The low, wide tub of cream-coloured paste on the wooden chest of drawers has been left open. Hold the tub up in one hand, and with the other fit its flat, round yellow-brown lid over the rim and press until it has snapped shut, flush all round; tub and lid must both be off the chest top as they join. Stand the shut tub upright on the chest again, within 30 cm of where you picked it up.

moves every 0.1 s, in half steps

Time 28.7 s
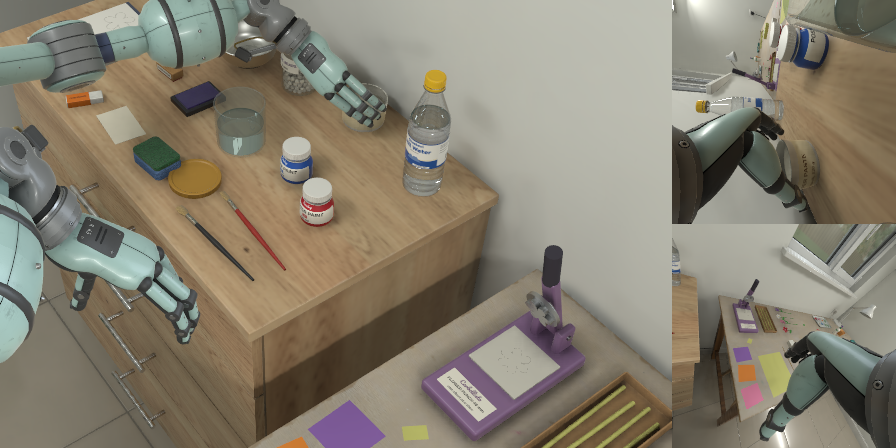C545 R451695411501600500599499487096t515488623i521606624m504606625r487607622e417657333 L514754572563572528458501591096t515509624i521396625m504397625r488396622e402712544

L508528502
L502516498
L495506497
L491500496500500500500
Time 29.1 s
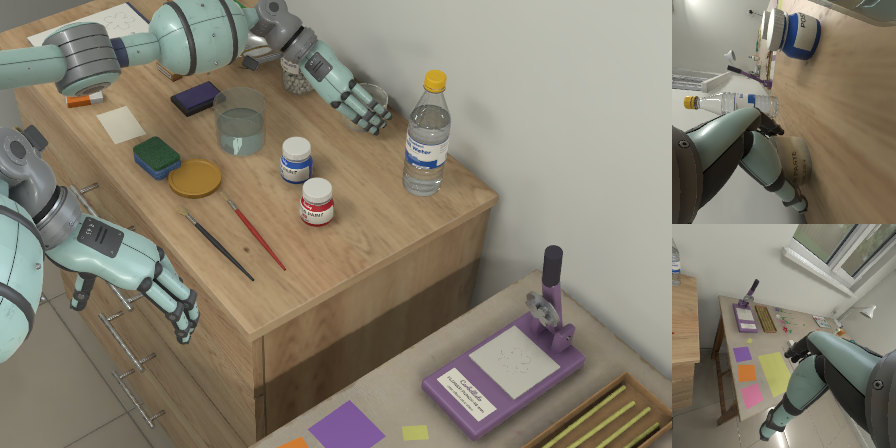C545 R451694411501600500599499487096t515488623i521606624m504606625r487607622e417657333 L516758572563572528459501591096t515509624i521397625m504397625r488396622e409710540

hold
hold
Lt500497500i500501500m500502500r500502500
Lt500494500i500504500m500505500r500505500
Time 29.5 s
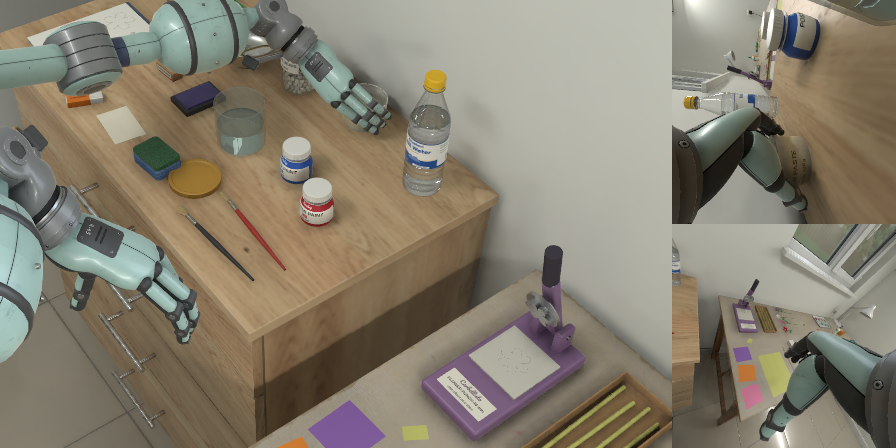C545 R451694411501600500599499487096t515488623i521606624m504606625r487607622e417657333 L516758573563572528459501591094t515507624i521398625m504398625r488397622e409710539

Lt500494500i500505500m500505500r500505500
Lt500494500i500505500m500505500r500505500
Lt500494500i500505500m500505500r500505500
Lt500494500i500505500m500505500r500505500
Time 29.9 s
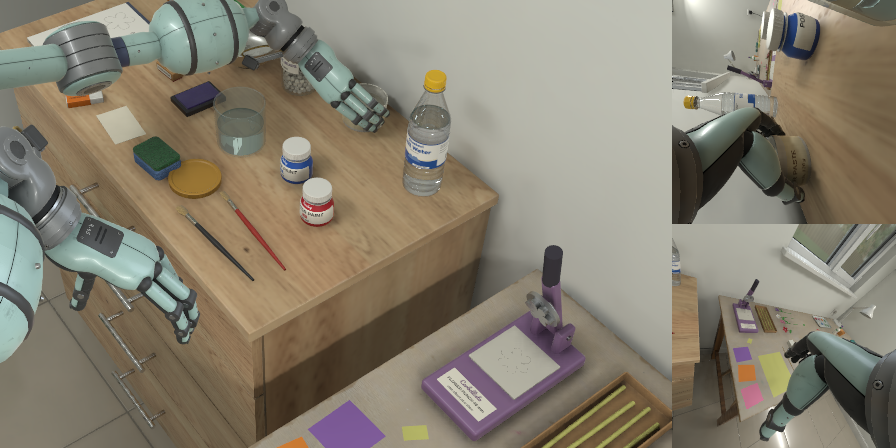C545 R451694411501600500599499487096t515488623i521606624m504606625r487607622e417657333 L516758573563572528459501591079t515499624i521405625m504405625r488404622e409710539

Lt500493500i500505500m500505500r500505500
Lt500494500i500505500m500505500r500505500
Lt500494500i500505500m500505500r500505500
Lt499500500i500501500m499500500r500505500
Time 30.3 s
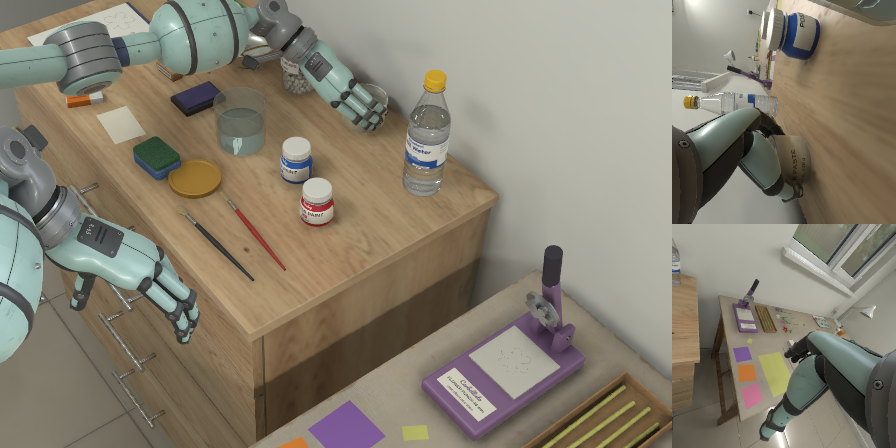C545 R451694411501600500599499487096t515488623i521606624m504606625r487607622e417657333 L516758573563572528459501591071t516495624i521410625m504409625r488410621e409710539

Lt500482500i500508501m500504500r500504500
Lt502464495i500518499m500509499r500504500
Lt503451488i499526497m501514498r500506500
Lt503453488m501515498r500507500
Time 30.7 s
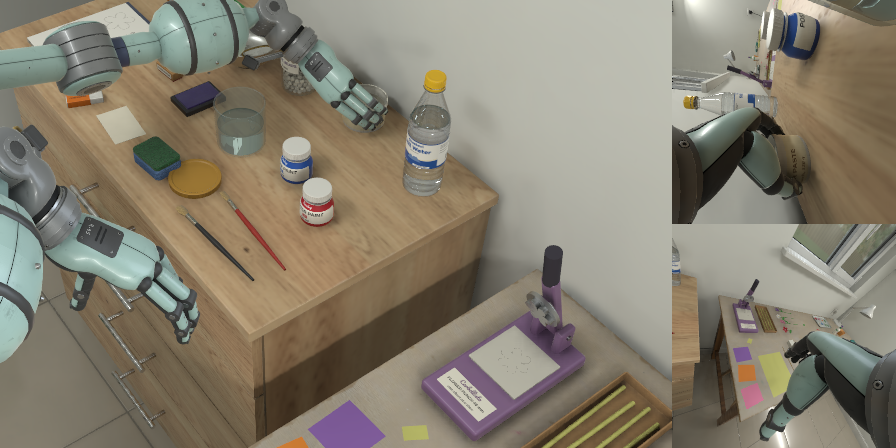C545 R451694411501600500599499487096t515488623i521606624m504606625r487607622e417657333 L516758573563572528459501591068t516492624i521411625m504409625r487410621e409710539

Lt503453488i499528497m501516498
Lr501508500
hold
L489494494
